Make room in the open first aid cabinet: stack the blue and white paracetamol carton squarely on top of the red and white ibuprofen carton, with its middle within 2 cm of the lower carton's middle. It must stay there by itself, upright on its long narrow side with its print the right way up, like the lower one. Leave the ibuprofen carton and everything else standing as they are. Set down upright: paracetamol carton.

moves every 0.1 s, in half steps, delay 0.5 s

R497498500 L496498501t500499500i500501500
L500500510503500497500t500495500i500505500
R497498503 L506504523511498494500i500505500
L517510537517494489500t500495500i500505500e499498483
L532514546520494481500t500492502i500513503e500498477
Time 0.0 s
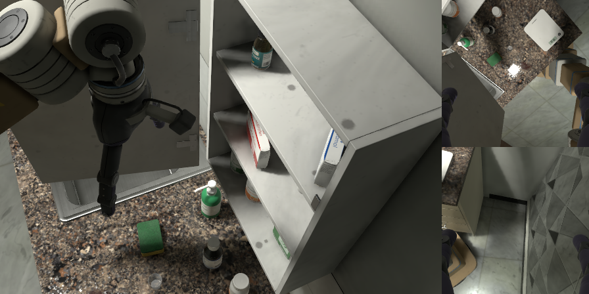C555 R411691145566573518545481413126t500426646i500574647e318607138 L477625330500600500465500406126t500575646i500426647e420601316

L551518541520494474500t500499500i500501500e496496483
L565522527513494469500t500493502i500512502
L566522511505496462500t500503499i500495498
L555520504501498460500
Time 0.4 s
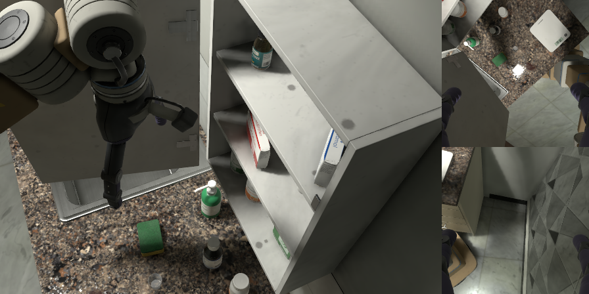C555 R411691146566573518545481413126t500426646i500574647e318607138 L479626334503600505466506406122t500570646i500431647e420600315

L534512501498498466500
L516504500496500473500
L512498506497500477500e473490501
L510500502495500478500e489496486
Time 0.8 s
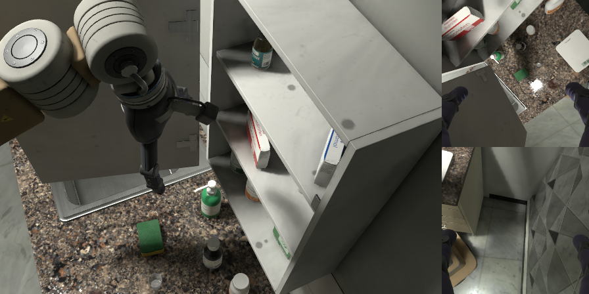C555 R411691145566573518545481413126t500426646i500574647e318607138 L491631341521596516473522406107t500564648i500440648e419600313

L501502494488502476500e486496483
L495500494484504471500e476492483
L494492499482504468500e476492486
L491488502481502467500e483496488
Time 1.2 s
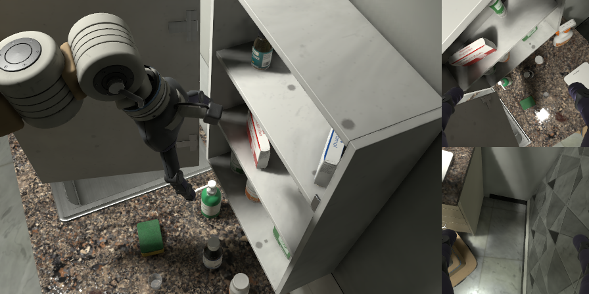C555 R411691146566573518545481413126t500426646i500574647e318607138 L499633341542590515479526406118t500568646i500433647e411597314

L493486503481504467500e488498489
L494486502481504467500e492498493
L497484503479504468500e492498496
L498486501481504467500e494498499
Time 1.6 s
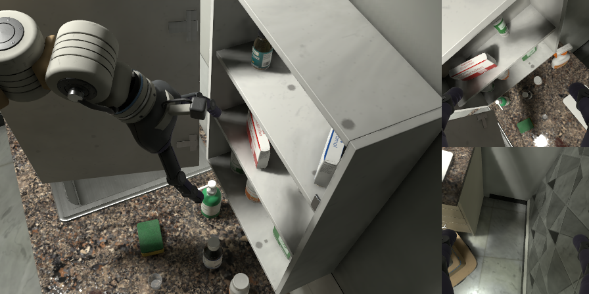C555 R411691146566573518545481413126t500426646i500574647e318607138 L500633341558581508483522404119t500568646i500433646e407595310

L499486498484502467500e498500494
L499484496485500466500e501500489
L502482493486498467500e506502485
L504480492489496468500e509502480
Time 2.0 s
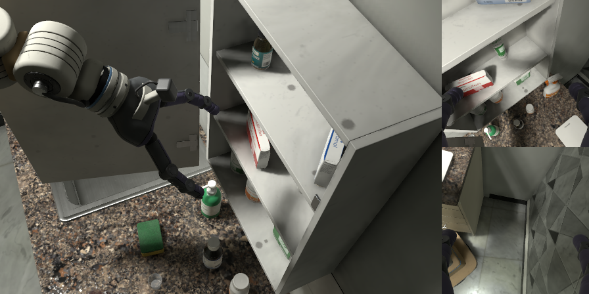C555 R411691146566573518545481413126t500426646i500574647e318607138 L500630340576564496485512402119t500568646i500433646e404594308

L502478490492494468500e513506471
L501476489494492474500e515508465
L500480487496494480500e515508467
L500484490499496486500e513506474
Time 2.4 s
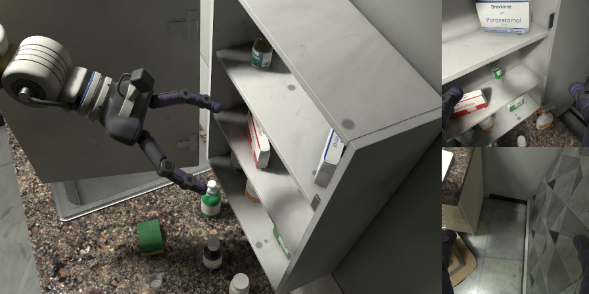C555 R411691146566573518545481413126t500426646i500574647e318607138 L501627339590543489486503401119t500568646i500433646e403594306

L497490497499498493500e509504485
hold
L497498503499500498500
hold
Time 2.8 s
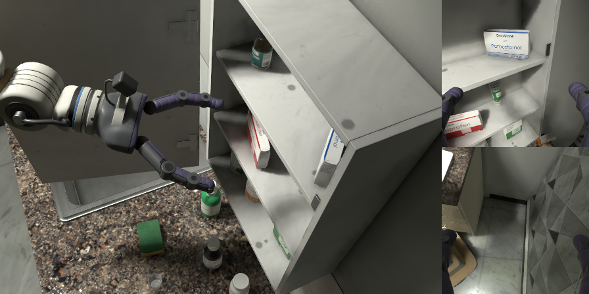C555 R411691146566573518545481413126t500426646i500574647e318607138 L502622337597522492491500400119t500568646i500433646e405595300

hold
hold
hold
hold
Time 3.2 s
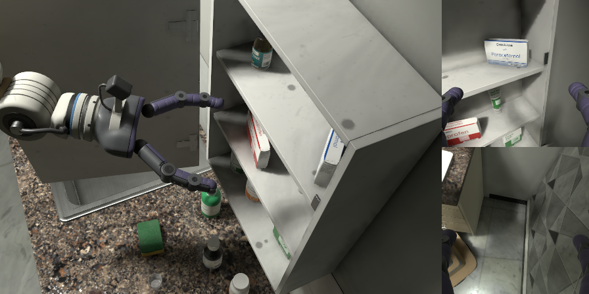C555 R411691145566573518545481413126t500426646i500574647e318607138 L502620336598518493493500400119t500568646i500433646e407596297

L497496503
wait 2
L515498506500504500500t500497500i500503500
L535498508500508497500t500495501i500507502
L552498510500512497500t500487502i500519503
L560498511500514497500t500497501i500506502
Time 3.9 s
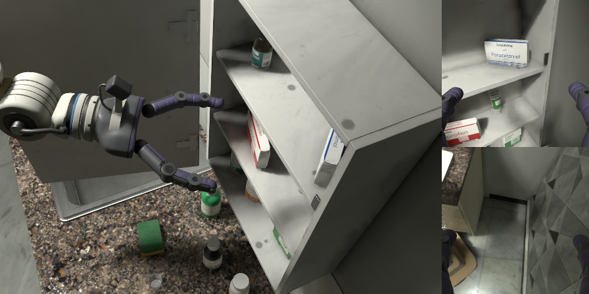C555 R411691145566573518545481413126t500426646i500574647e318607138 L502620336598517493493500400119t500568646i500433646e407596297

L563500511499516496500t500491501i500516501
L560498513499516496500t500505498i500491498
L561496512499514496500
L560496511499514496500
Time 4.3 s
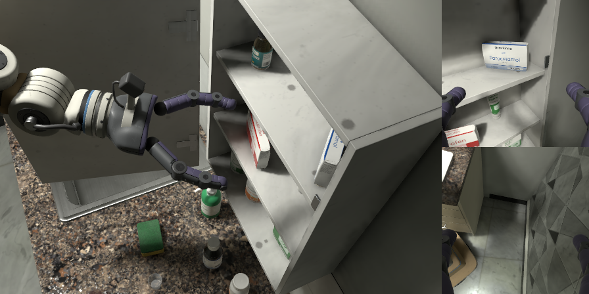C555 R411691145566573518545481413126t500426646i500574647e318607138 L507620336598517489489500401111t500564647i500437647e410597300

L558498507499514496500e537534565
L555498507499514496500i500498499
L542496507499510496500
L528496506500506497500
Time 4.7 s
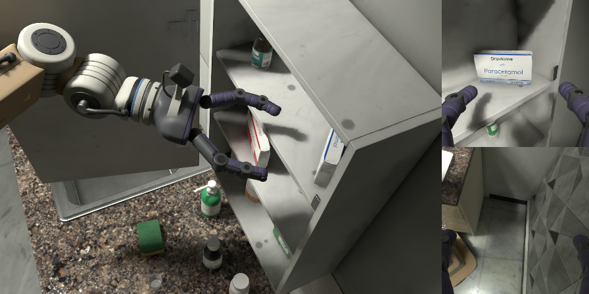C555 R411691146566573518545481413126t500426646i500574647e318607138 L522620338596515477477500403098t500560647i500445649e420600313

R496498498 L511496501
hold
L495494497499500498500
hold
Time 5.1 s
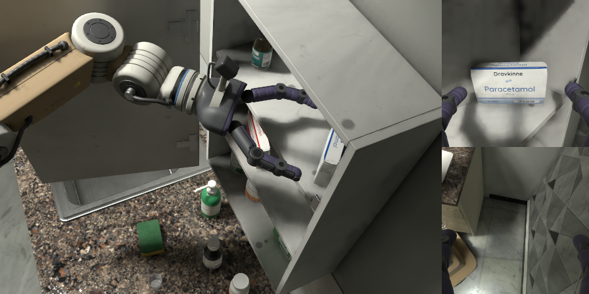C555 R411691146566573518545481413126t500426646i500574647e318607138 L535620340594513467467500406110t500564646i500437647e428608326

hold
L502496499
L507496497
L511496494
